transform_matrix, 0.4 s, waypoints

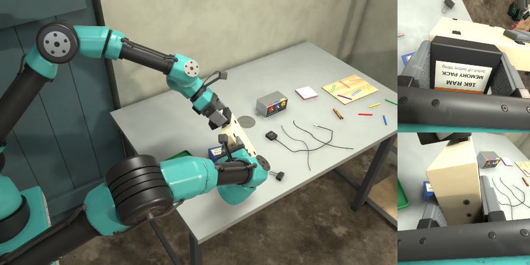R 761 -53 217, 46 88 -14, 79 -32 53, 38. L 780 60 247, 52 -58 -62, -53 -79 30, 75. Camera 312 -753 1038, 31 66 -68, 90 -43 -1
right matrix: -0.417 0.785 0.458 0.761 0.354 -0.324 0.877 -0.053 0.837 0.528 -0.143 0.217; gripper: 0.038
left matrix: 0.669 -0.530 0.521 0.780 -0.174 -0.794 -0.583 0.060 0.723 0.299 -0.623 0.247; gripper: 0.075

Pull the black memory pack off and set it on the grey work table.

right matrix: -0.404 0.781 0.476 0.762 0.379 -0.331 0.864 -0.058 0.833 0.529 -0.163 0.215; gripper: 0.000
left matrix: 0.671 -0.539 0.510 0.779 -0.161 -0.776 -0.609 0.069 0.724 0.327 -0.607 0.255; gripper: 0.065
